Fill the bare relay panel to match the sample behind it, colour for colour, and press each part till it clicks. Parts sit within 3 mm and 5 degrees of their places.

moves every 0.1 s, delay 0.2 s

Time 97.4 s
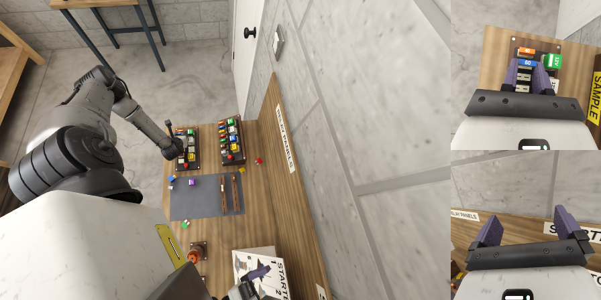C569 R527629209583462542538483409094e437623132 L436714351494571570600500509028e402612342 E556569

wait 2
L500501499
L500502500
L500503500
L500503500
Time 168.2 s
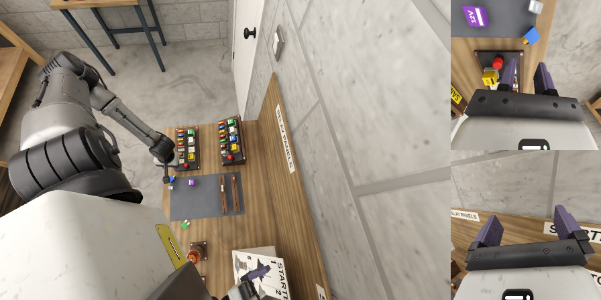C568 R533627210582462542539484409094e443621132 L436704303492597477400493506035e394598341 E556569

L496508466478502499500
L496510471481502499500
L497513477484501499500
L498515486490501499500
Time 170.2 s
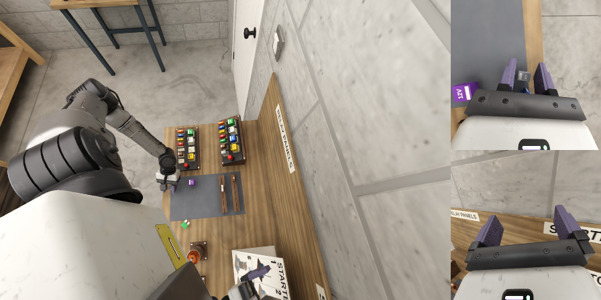C569 R527629209583462542538484409094e437623132 L429721282492576436401500513035e394617335 E556569

L500500500
hold
hold
hold
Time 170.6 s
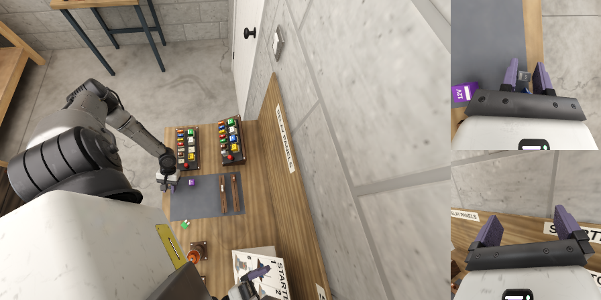C569 R527629209583462542538484409094e437623132 L429721282492576436401500513025e394617335 E556569

hold
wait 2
L500488501501503498500
L501477504503506495500
L502473510507515489500
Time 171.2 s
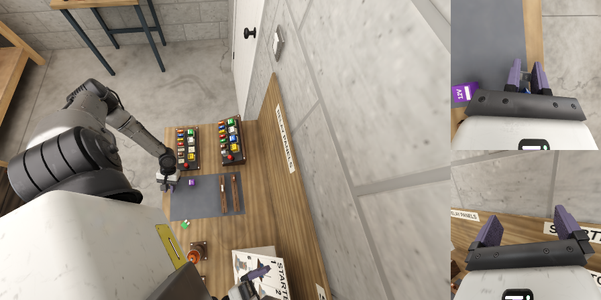C569 R527629209583462542538483409094e437623132 L429720282492577436401500513021e394617335 E556569

L503476514511524484500
L505481517514531481500
L505486519515535481500
L505490520515538483500
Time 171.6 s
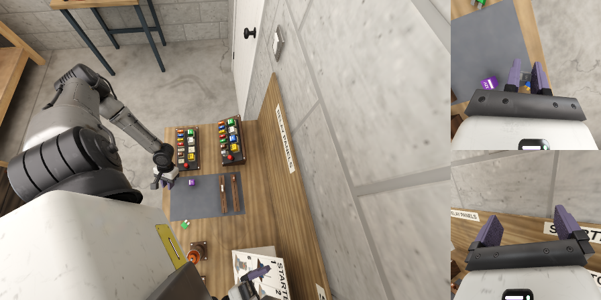C568 R533627210582462542539484409094e443621132 L435707288492587452412517545021e396603340 E556569

L505492520516540485500
L505494520516540489500
L505495520516540492500
L505496520516541494500
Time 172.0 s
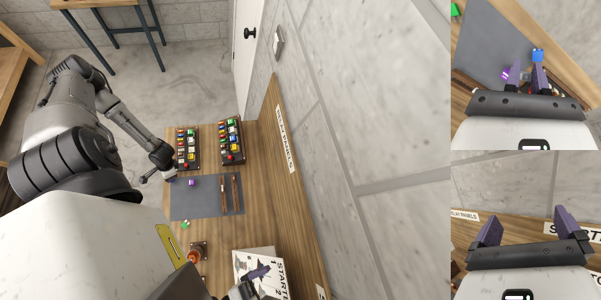C569 R527629209583462542538484409094e437623132 L432705296491597479458516589021e391602342 E556569

L505497520516542497500
L505498521516542501500
L505498521516541504500
L505499520516541507500
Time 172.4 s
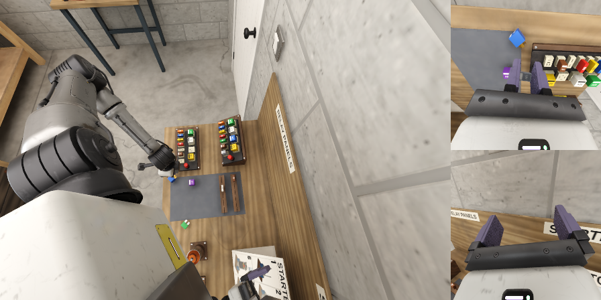C569 R527629209583462542538484409094e437623132 L434703304492600504512497599021e392602342 E556569

L505500520517541509500e511512500
L505502520517540512500
L505502520516538515500
L504504518515535517500
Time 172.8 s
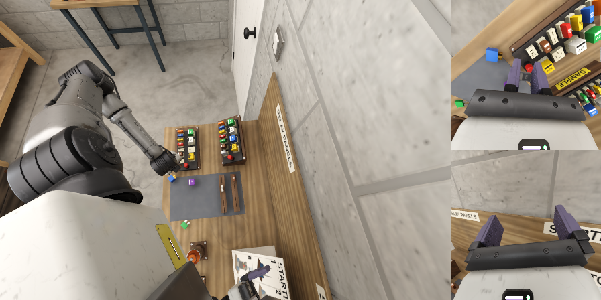C569 R527629209583462542538484409094e437623132 L436703314493593537573480565021e397608342 E556569

L505505517514531517500
L504507514513526516500
L503509511511521514500
L501513507506513509500
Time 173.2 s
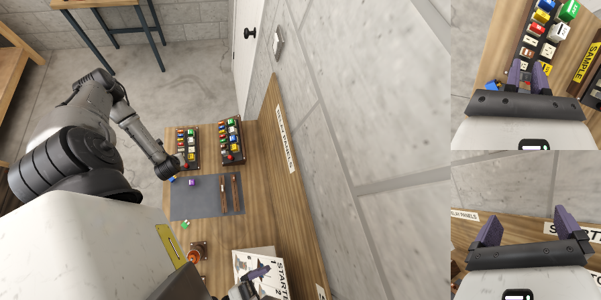C569 R527629209583462542538484409094e437623132 L438705320494582556596490526021e400613341 E556569

L501516504503505504500
L500512501501501502500
L500505499
hold
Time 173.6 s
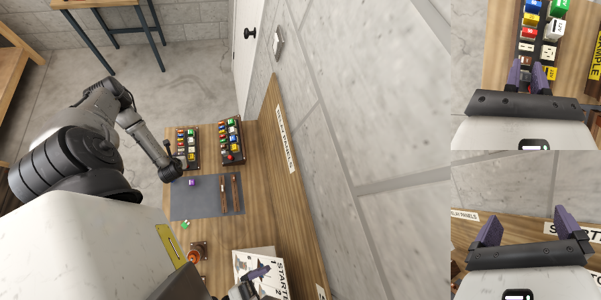C569 R527629209583462542538484409094e437623132 L439711323494576564600500509021e404619339 E556569

L500500500
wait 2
L500501500
L500502500
L500503500
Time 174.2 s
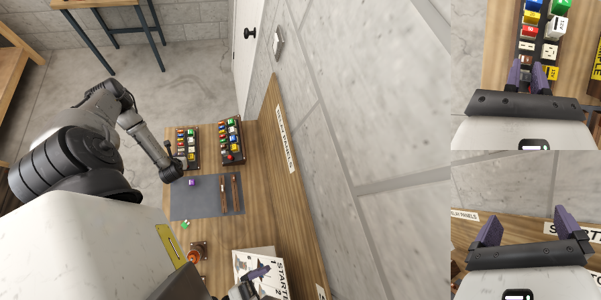C569 R527629209583462542538484409094e437623132 L439712323494576564600500509021e404620339 E556569

L500504500
L500504500
L500504500
L500504500
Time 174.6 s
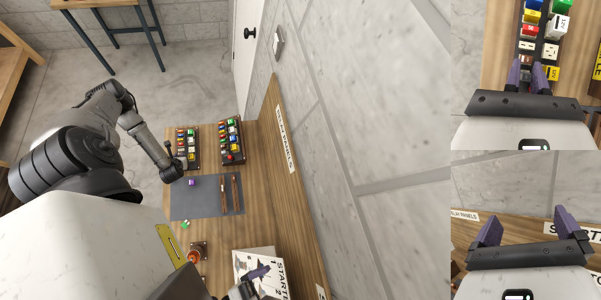C569 R527629209583462542538484409094e437623132 L439713323494576564600500510021e405621338 E556569

hold
hold
L500506500
L500509500
L500510500
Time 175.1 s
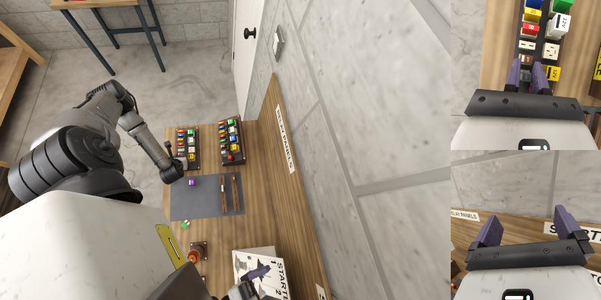C568 R533627210582462542539484409094e443621132 L443711323493576564599500511021e409619338 E556569

L500511500
L500512500
L500513500
hold
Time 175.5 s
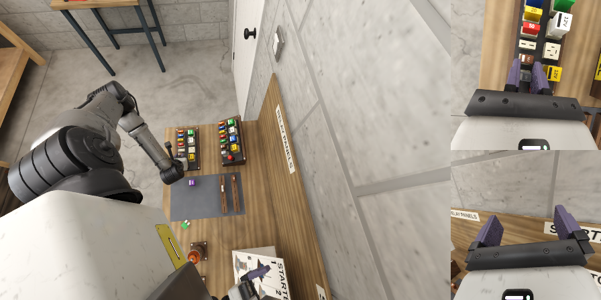C568 R532628211582462542539484409094e443621132 L443712323493576564599500511021e409620337 E556569

hold
hold
L500506500
L500503500
L500501500
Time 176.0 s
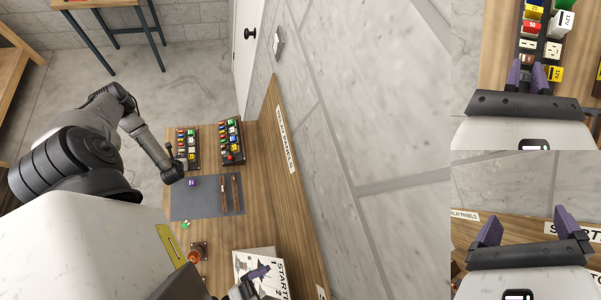C568 R533628211582462542539484409094e443621132 L443713323493576564599500511021e410620337 E556569

L500499500
hold
hold
L500499500500500499510
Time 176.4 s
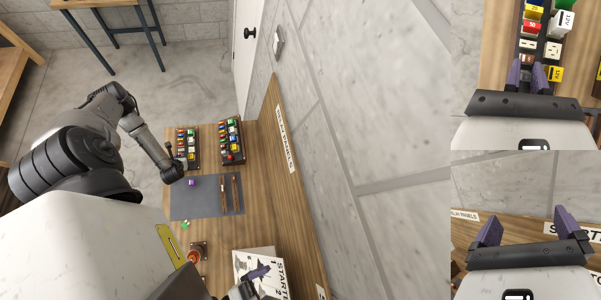C569 R527629209583462542538483409094e437623132 L439715323494576564600500510021e405622337 E556569

L500500500500500499507
hold
hold
hold
hold
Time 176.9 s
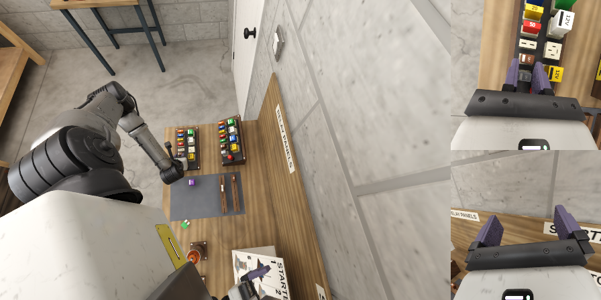C569 R527629209583462542538484409094e437623132 L439715323494576564600500510028e405622337 E556569

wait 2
L499492498501497495500
L498485495501492489500e494492503
L496484491501486481500
L495488489502481473500
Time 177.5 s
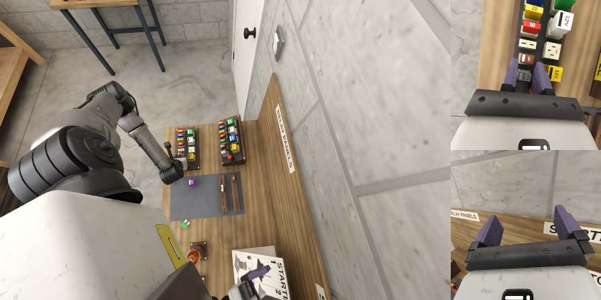C569 R527629209583462542538483409094e437623132 L438713322496576565599494513028e403620338 E556569

L493492485501477467500
L492494484499475463511
L493495484496474462500
L493496484494475462500
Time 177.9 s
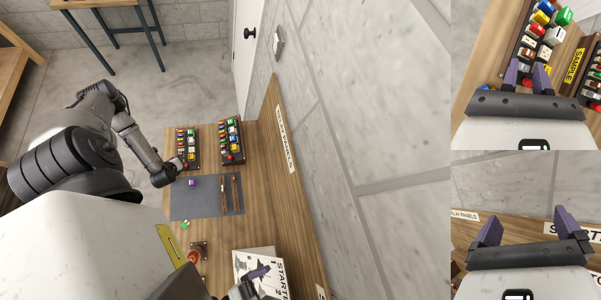C568 R533627210582462542539483409094e443621132 L440706317507575566580456541028e401617335 E556569

L493498484492476462500
L492500483490476462500e488500492
L492501483487476463500
L493502483485476464500
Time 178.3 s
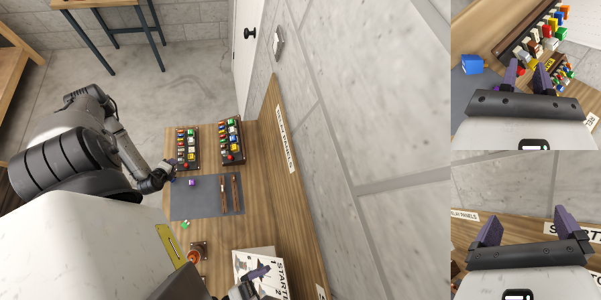C569 R527629209583462542538483409094e437623132 L433707310525571565526430566039e390618331 E556569

L492504483483476465500
L492505483482477466500
L493507484481478468500
L493508486482480472500
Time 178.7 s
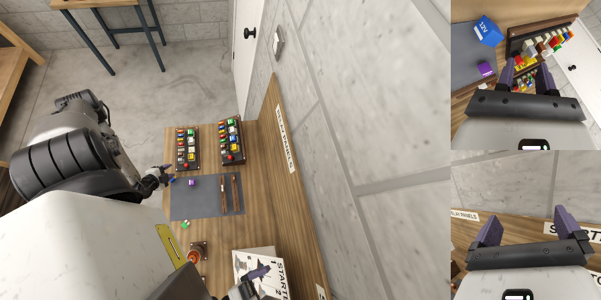C569 R527629209583462542538484409094e437623132 L430708303539569561473445579039e386619327 E556569

L494511488484484477500e497507491
L495513490486487481500
L498515493491491487500
L498515496495495494500
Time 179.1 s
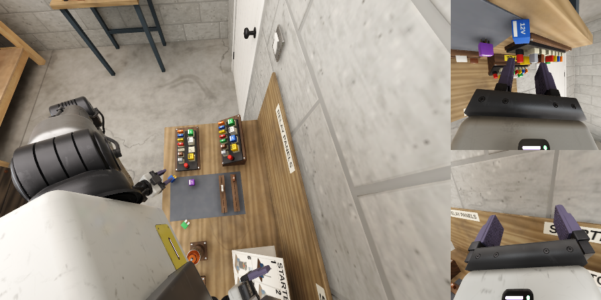C569 R527629209583462542538484409094e437623132 L427712297551565556433489573039e383622321 E556569

L499511498
L500505501
L500502501
L500501500
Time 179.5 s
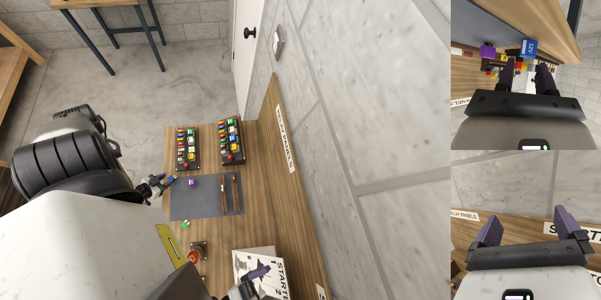C569 R527629209583462542538484409094e437623132 L426717295553564555427500569039e383625319 E556569

hold
hold
L500507500500501500500
L500514500
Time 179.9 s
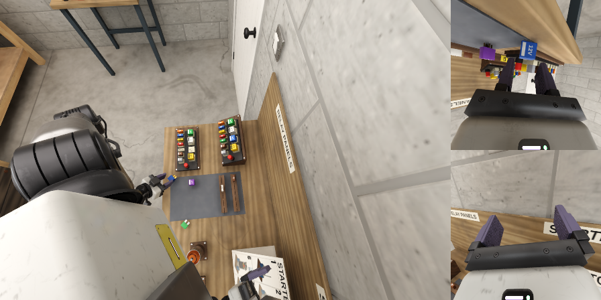C569 R527629209583462542538484409094e437623132 L426717295553564555428500569039e383625319 E556569

L501515500
L500512500
L500509500
L500507500
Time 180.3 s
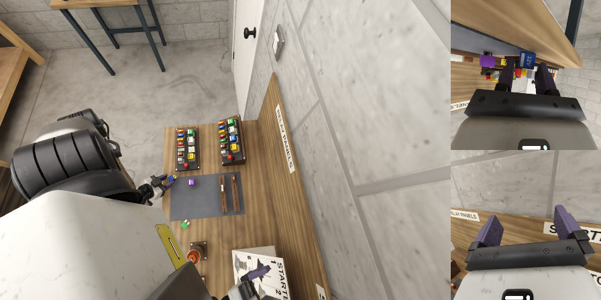C569 R527629209583462542538483409094e437623132 L426722295553564555428500570039e384627317 E556569

hold
hold
L500500501500500500480
hold
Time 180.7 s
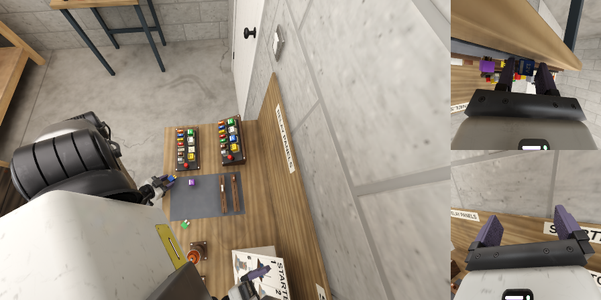C569 R527629209583462542538484409094e437623132 L426725295553564555428500570039e385629315 E556569

hold
hold
hold
hold
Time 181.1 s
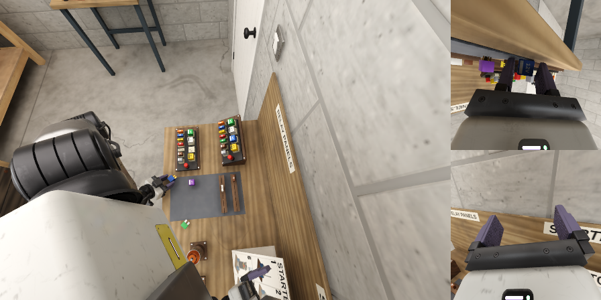C569 R527629209583462542538484409094e437623132 L426725295553564555428500570035e385629315 E556569

hold
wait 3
L500488500501501501500
L501476502502502503500
L504467508506506508500e498479520
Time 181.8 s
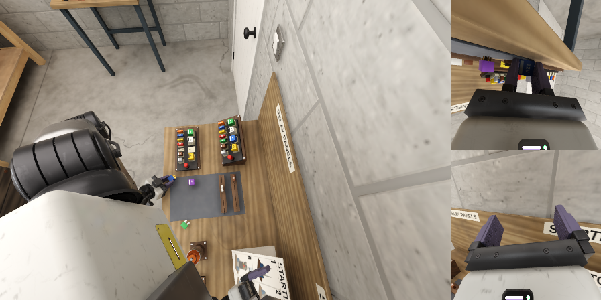C569 R527629209583462542538483409094e437623132 L426724295553564555428500570026e384628316 E556569

L508463513512511515500e501477524
L512466518517517522500
L514472521519520528500
L515478524520522531500
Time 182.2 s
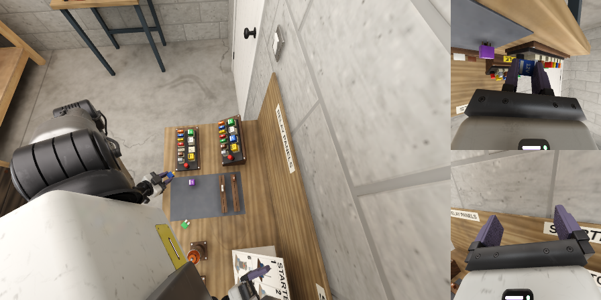C569 R527629209583462542538484409094e437623132 L429710299549566557439480576026e384619325 E556569

L516484524519523533500
L515488524517523534500
L515491524515524535500
L515493523513524535500
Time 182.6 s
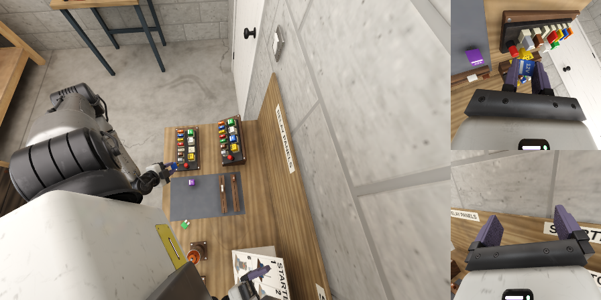C569 R527629209583462542538484409094e437623132 L434702308538569561478443579026e386614331 E556569

L515495523512524536500e517497514
L515497523510524536500
L515499524508525537500
L514501523505525537500
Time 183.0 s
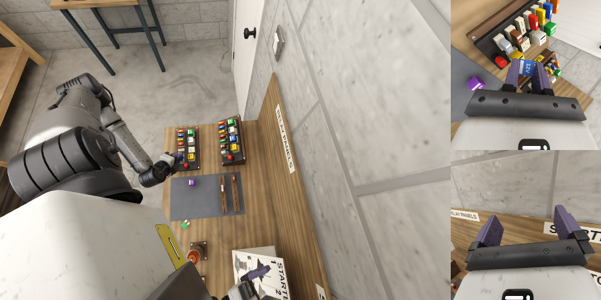C569 R527629209583462542538484409094e437623132 L440699318523573565538432563026e392612337 E556569

L514504522503525536500
L514506521501524534500
L512509519500522530500
L509515514499517522500
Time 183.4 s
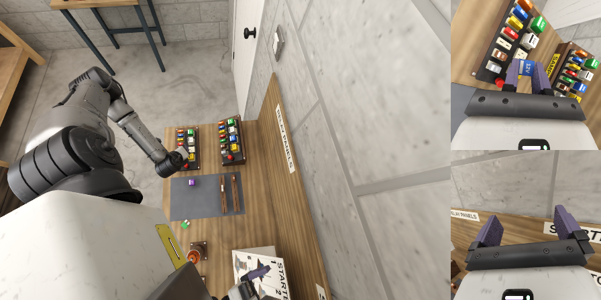C569 R527629209583462542538484409094e437623132 L447700329505576565590468531026e401612342 E556569

L506521509499511515500
L503522503499505508500
L501519501
L500511500
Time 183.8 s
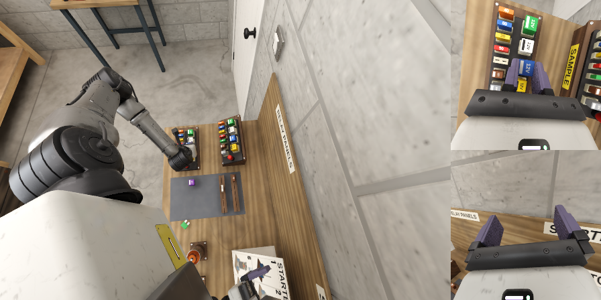C568 R533627210582462542539484409094e443621132 L455705335495577564599497511026e411614342 E556569

L500505500
hold
hold
L500500500500501500500
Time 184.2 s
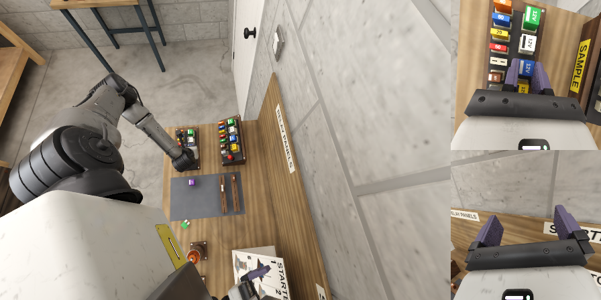C569 R527629209583462542538484409094e437623132 L451711335495577564599498510026e408618341 E556569

hold
hold
hold
L499500500
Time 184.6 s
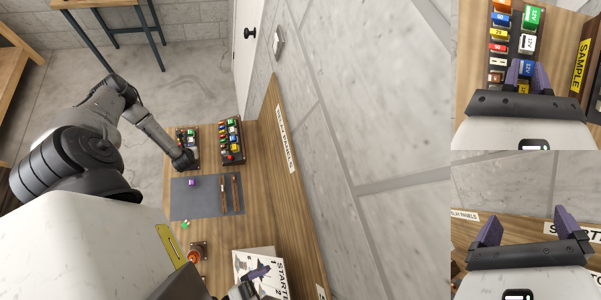C569 R527629209583462542538484409094e437623132 L451711335496577564600498509026e408618341 E556569

L499501500
L500503500
L501505500
L500505500
L500503500
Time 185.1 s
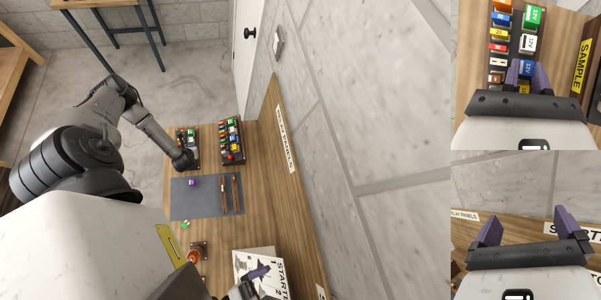C569 R527629209583462542538484409094e437623132 L451713335496577564600498509026e408619341 E556569

hold
hold
L500504500
L500507500
L500508500
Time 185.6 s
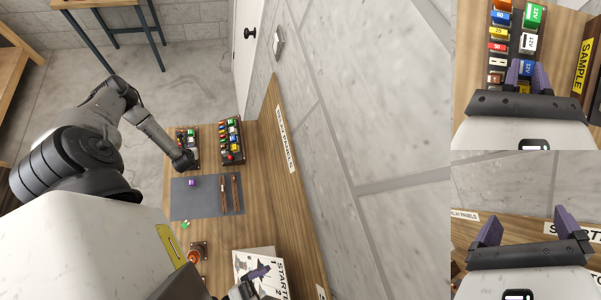C568 R533627210582462542539484409094e443621132 L455711335495577564599498510026e413617341 E556569

L500509500
L500510500
L500510500
hold
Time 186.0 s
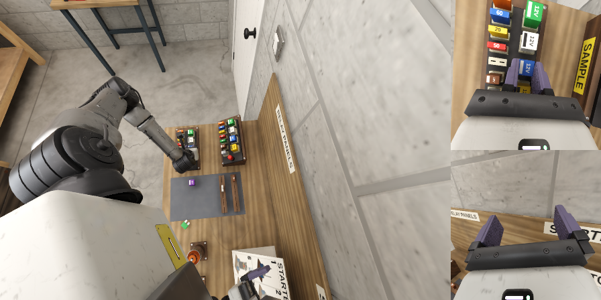C568 R533627211582462542539484409094e443621132 L455713335495576565599497510026e413619340 E556569

L500508500
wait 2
L500505500
L500503500
L500500500
L500498500
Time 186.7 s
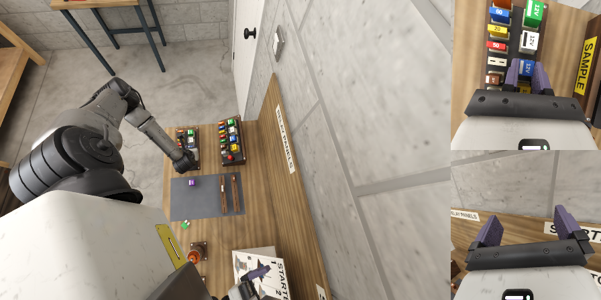C568 R533627210582462542539484409094e443621132 L455713335495576565599498510026e413619340 E556569

hold
hold
L500499500500500500510
L500500500500500500507
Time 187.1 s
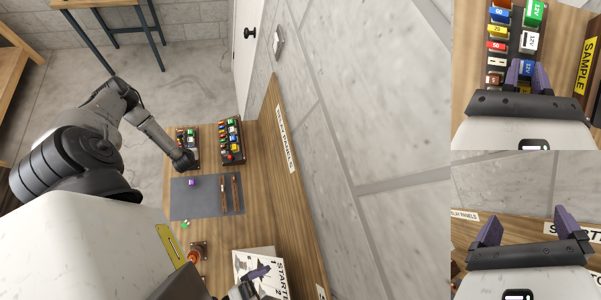C569 R527629209583462542538483409094e437623132 L451715335496577564600498509026e409620340 E556569

hold
hold
hold
hold
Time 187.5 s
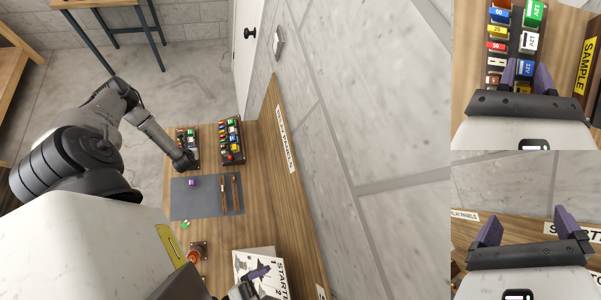C569 R527629209583462542538484409094e437623132 L451715335496577564600497509036e409620340 E556569

hold
hold
L500488498500499498500e499493505
L500477493500496495500
L499477480501489487500
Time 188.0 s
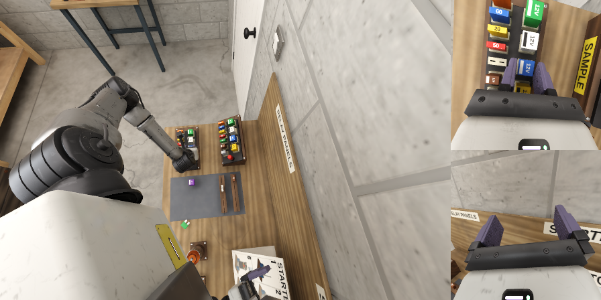C569 R527629209583462542538483409094e437623132 L451714334496577564600497509033e409620340 E556569

L498483465501482478509
L498490454500477471500
L498493450499474468500
L499496449498474467500
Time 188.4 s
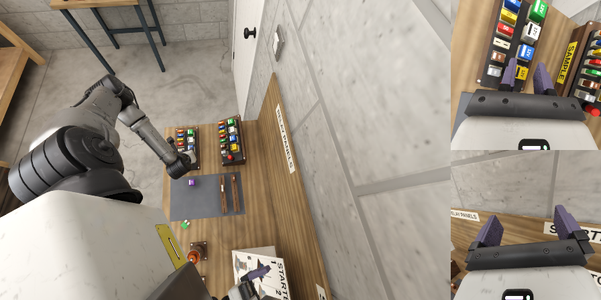C568 R533627210582462542539483409094e443621132 L455703322503576564589468533033e408618338 E556569

L499498448496474467500
L498500449494474467500
L498501449493475467500e489522469
L498502449492475467500e490521466
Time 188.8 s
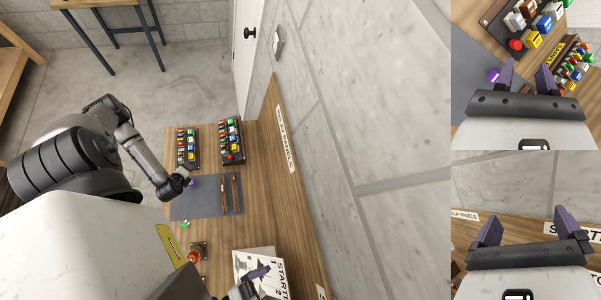C569 R527629209583462542538484409094e437623132 L450704299516575564546437563042e398630326 E556569

L499503449490475467500e489520463
L498505449488475468500e488519461
L498507449486475469500e488518460
L498509449485475470500e490516459
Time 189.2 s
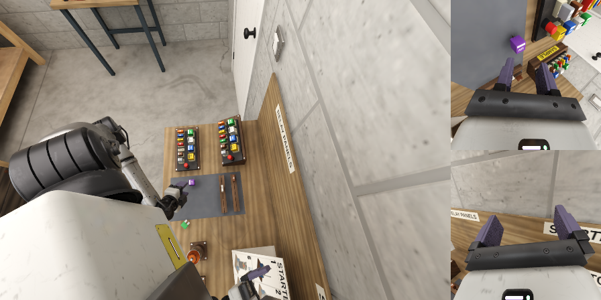C569 R527630209583462542538484409094e437623132 L449705277529573562488439578042e393639311 E556569

L498511450485476471500
L499514453485477472500
L499517457485479475500
L499520466487484480500
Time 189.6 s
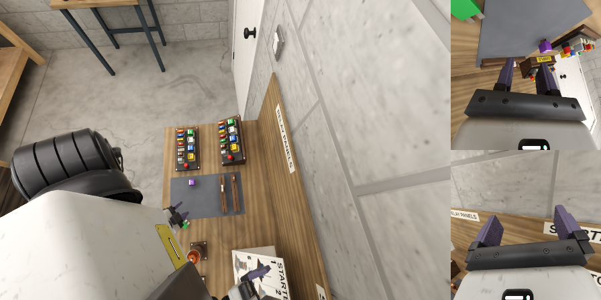C569 R527629209583462542538484409094e437623132 L448710256539572558439473575042e390645293 E556569

L499523474490488486500
L499523485493493492500e508507485
L500519493497497496500e508506493
L500512499499499499500
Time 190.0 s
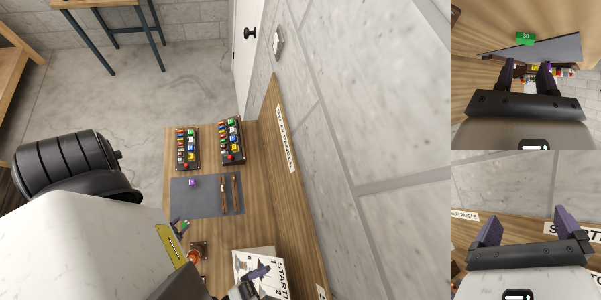C569 R527629209583462542538483409094e437623132 L448719244544571555423499564042e391648281 E556569

L499506500
hold
hold
hold
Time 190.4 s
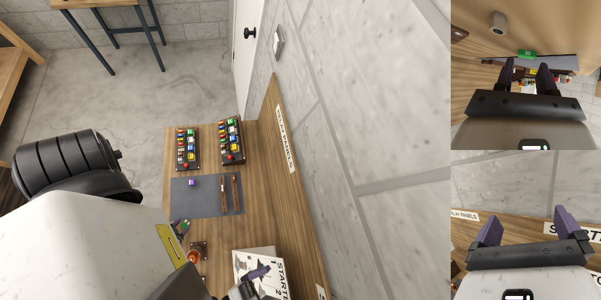C569 R527629209583462542538484409094e437623132 L448722244545571555422500563042e392649280 E556569

L501504501
L502508501
L502509501
L500507500
L499504500
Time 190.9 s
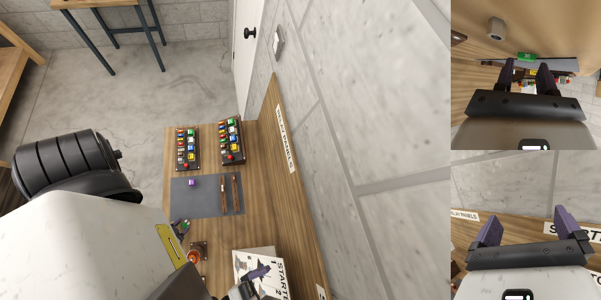C569 R527629209583462542538484409094e437623132 L448725244545571555422500563042e393650280 E556569

hold
hold
L500500500500500500480
hold
hold
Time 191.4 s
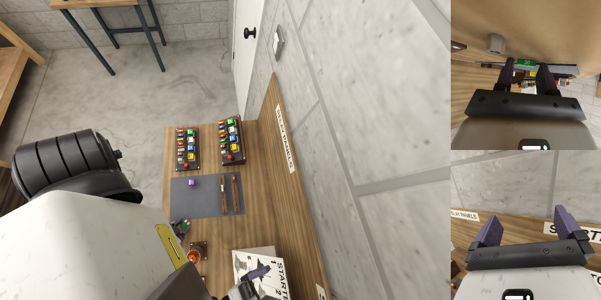C569 R527629209583462542538484409094e437623132 L448726244545571555422500563042e393650279 E556569

hold
hold
hold
hold
hold
